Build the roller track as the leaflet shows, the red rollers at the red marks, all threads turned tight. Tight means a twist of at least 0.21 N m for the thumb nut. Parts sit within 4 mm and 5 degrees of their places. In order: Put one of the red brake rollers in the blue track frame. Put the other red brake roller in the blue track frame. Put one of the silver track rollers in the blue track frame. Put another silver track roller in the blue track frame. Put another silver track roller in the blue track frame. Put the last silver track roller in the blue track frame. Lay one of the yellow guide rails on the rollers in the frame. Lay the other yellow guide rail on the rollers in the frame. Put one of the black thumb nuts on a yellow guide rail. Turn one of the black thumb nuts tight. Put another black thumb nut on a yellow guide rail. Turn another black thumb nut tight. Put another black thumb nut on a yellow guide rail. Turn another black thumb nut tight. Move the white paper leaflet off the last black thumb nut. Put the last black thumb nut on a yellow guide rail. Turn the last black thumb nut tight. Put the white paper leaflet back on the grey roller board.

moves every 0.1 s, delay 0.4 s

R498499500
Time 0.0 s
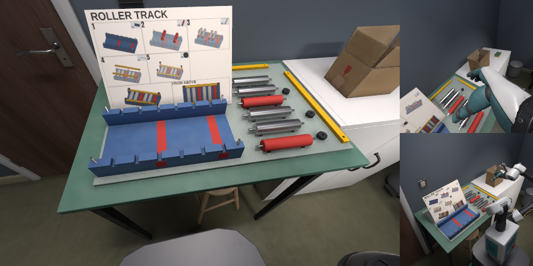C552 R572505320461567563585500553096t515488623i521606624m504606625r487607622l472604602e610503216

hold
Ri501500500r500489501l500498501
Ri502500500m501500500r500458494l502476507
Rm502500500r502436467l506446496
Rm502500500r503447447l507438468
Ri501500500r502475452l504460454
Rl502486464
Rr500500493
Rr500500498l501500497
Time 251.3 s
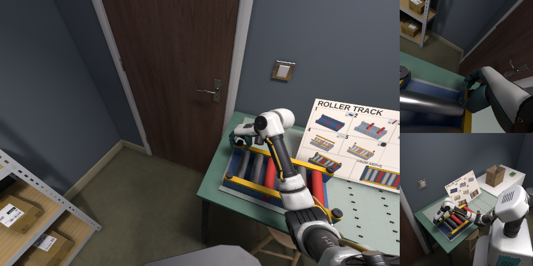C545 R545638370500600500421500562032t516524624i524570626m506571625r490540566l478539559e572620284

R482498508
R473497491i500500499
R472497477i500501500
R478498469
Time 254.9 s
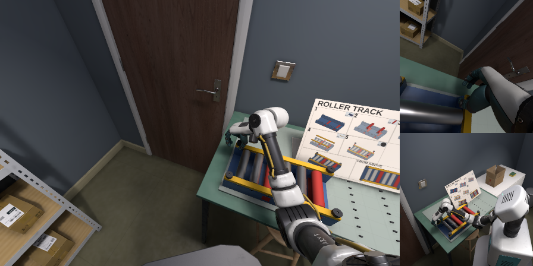C545 R541638372500600500421500562032t516524624i524571625m506571625r490540566l478539559e567621286

R509498491
R517498494
R525499506
R525499520
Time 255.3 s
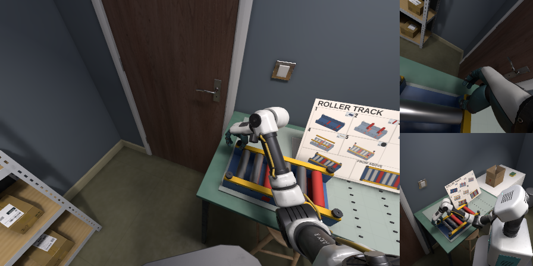C545 R541639372500600500421500562033t515523624i524571625m506571625r490540566l478539559e567621286

R522499530m499495499
R512500530m499490498
R499499523i498493499
R482498508m500499500
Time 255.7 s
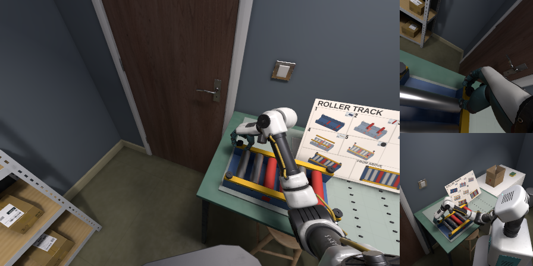C545 R549638372499600500421499561037t515523624i524571625m507579627r490540566l478539559e574619285

R472497491i500499500m500501500
R472497476
R478498468
R488498468t507505500
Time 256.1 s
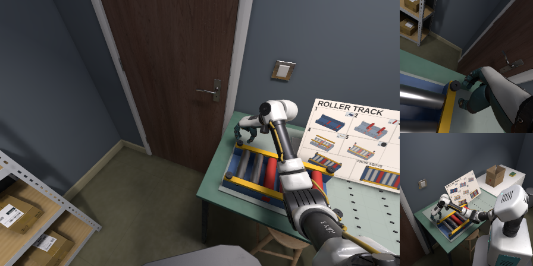C545 R552639382499600499421500561033t515523624i524571625m506570625r490540566l478539559e571614293

R502498476t506507500
R516499491t501502500
R525500507
R526499521
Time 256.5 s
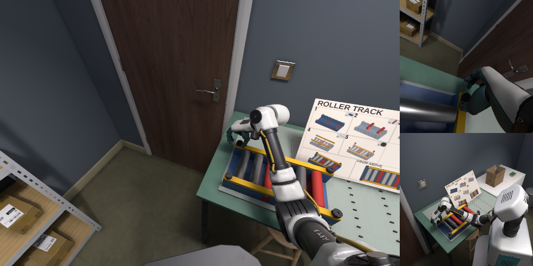C545 R542638373500600500421500561036t513520624i524570625m506571625r490540566l478539559e566619289

R523499531m499496500
R512500530m499491499
R498499522m500497500
R483498507
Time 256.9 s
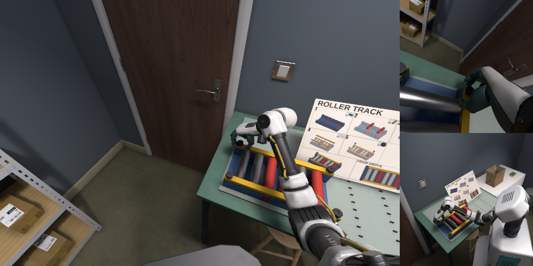C545 R549638372499600500421499561036t515523624i524570625m507578626r490540566l478539559e574619285

R473497491m500501500
R472497477
R478498469
R488498469t507505500
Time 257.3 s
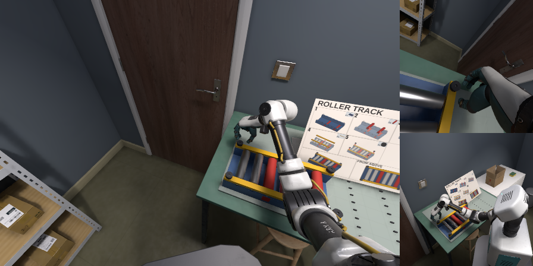C545 R551639382499600499421500562032t515523624i524571625m506570625r490540566l478539559e571614293

R501499476t506507500
R516499491t501502500
R526499507
R526499521t499499500
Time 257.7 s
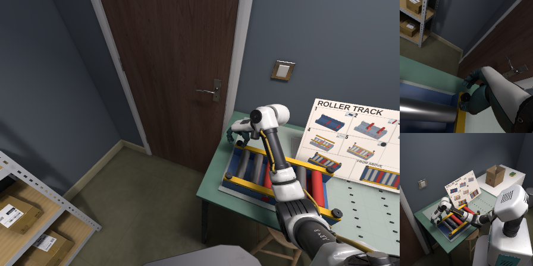C545 R542638373500600500421500562036t513520625i524571625m506571625r490540566l478539559e566619289

R522499530
R512499530m499491498
R499499524
R483499508m500499500
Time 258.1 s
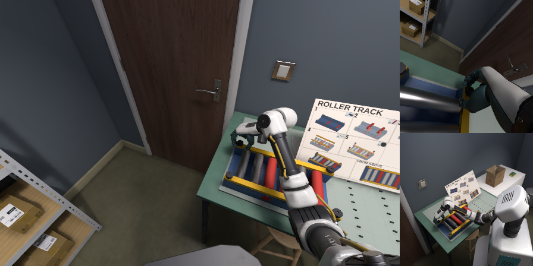C545 R549638372499600500421499561036t516524624i524570625m508578627r490540566l478539559e574619285

R473498491
R472497477m500501500
R478497468
R488498467t508504500
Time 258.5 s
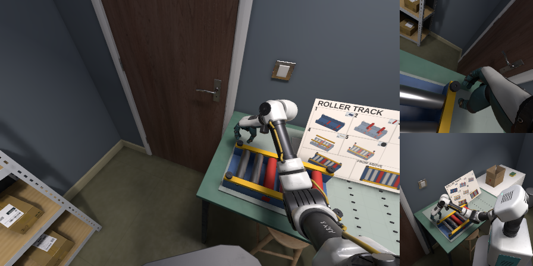C545 R551639382499600499421500561033t515523624i524571625m506570625r490540566l478539559e571614293

R500498474t510507500
R515499490t503503500
R526499507t500501500
R527499521t499500500
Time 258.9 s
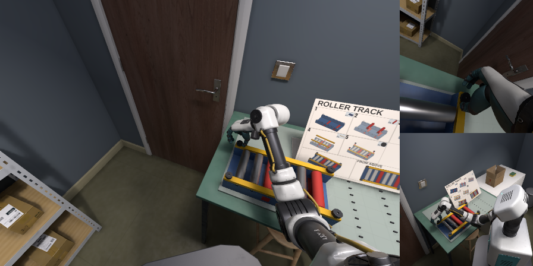C545 R542639373500600500421500561037t511519625i524571625m506571625r490540566l478539559e566619289

R523499532
R513500532m498490498
R500499526m499495499
R483498509m500499500
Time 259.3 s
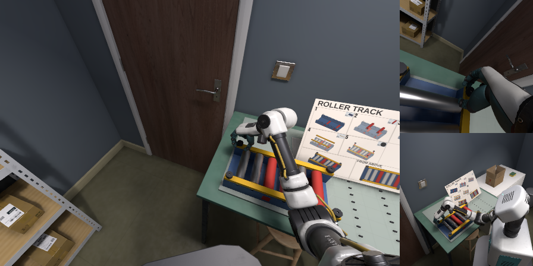C545 R549638372499600500421499561035t516524624i524570625m509577626r490540566l478539559e574619285

R472497491
R471497476
R478498468
R488498468t508504500
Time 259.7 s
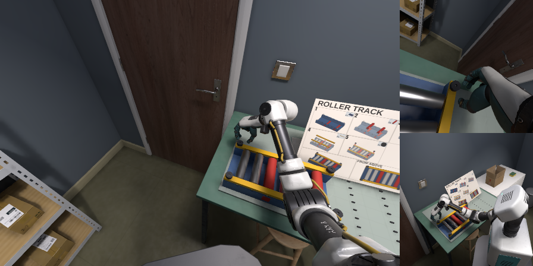C545 R551639382499600499421500561032t515523624i524571625m506570625r490540566l478539559e571614293

R501498475t510507500
R516499490t502502500
R525500507
R526499521
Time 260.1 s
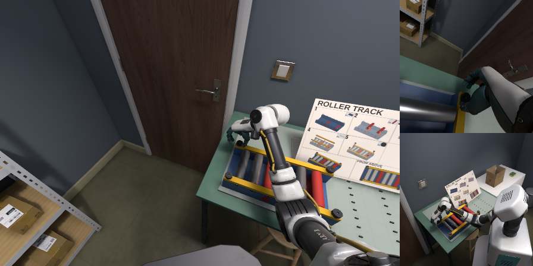C545 R542639373500600500421500561036t512519625i524571625m506570625r490540566l478539559e566619289

R522498531t499500500
R513499531m498491498
R500499524
R483499508m500499500
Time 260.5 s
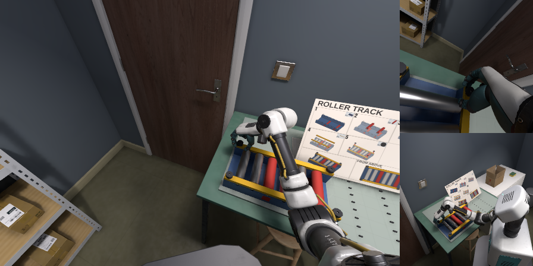C545 R549638372499600500421499561036t516523624i524570625m508577626r490540566l478539559e574619285

R472497491m500501500
R471497477
R478498468
R491499476t508504500
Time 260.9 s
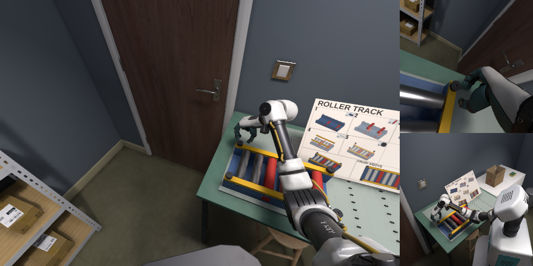C545 R551639382499600499421500561032t515523624i524571625m506570625r490540566l478539559e571614293

R510500496t509507500
R519500510t502502500
R513500509
Rt499500500
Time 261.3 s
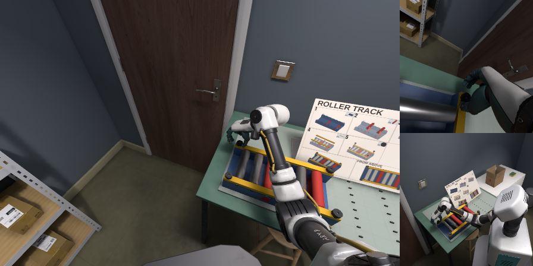C545 R542639373500600500421500561036t512520625i524571625m506571625r490540566l478539559e566619288

hold
hold
R499498498
hold
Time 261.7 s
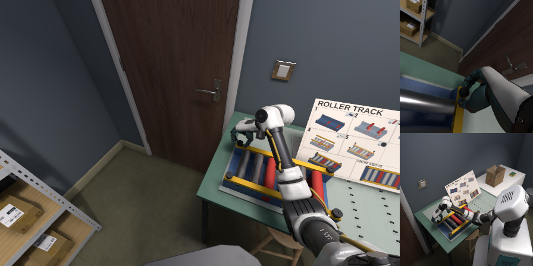C545 R548639376500600500421500562033t516523625i524570625m506571625r490540566l478539559e571618289

hold
R500499499
hold
hold
